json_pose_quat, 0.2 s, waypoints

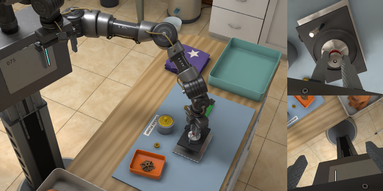R 314 38 1473, 0 0 -100, 0 -100 0, 110. L 592 472 956, 0 0 -100, 96 -29 0, 24. Base. Camera 1213 -418 2281, -51 47 -72, 69 73 -1
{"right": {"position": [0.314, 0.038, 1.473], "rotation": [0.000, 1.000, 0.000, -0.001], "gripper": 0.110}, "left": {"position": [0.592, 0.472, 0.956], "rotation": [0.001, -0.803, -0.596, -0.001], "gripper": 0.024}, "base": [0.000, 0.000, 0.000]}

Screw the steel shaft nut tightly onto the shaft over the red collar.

{"left": {"rotation": [0.001, -0.769, -0.640, 0.000], "gripper": 0.016}}
